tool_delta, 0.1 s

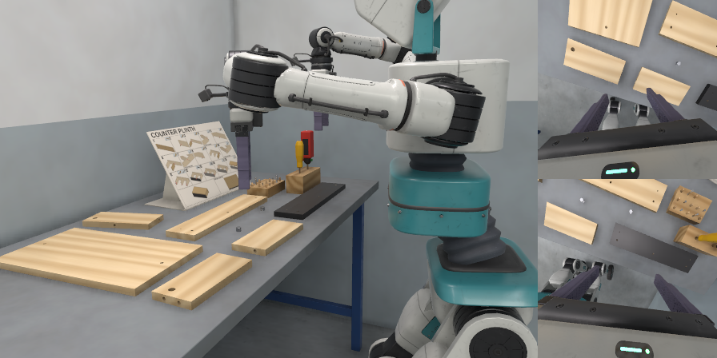R 161 134 1386, 0 100 0, 26 0 97, 128. L -62 219 1004, 0 100 0, -1 0 100, 88. Base. Camera 420, -1 21 98, 100 3 0

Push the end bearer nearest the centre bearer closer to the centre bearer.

R500501500 L527460526500500479469 B500500500
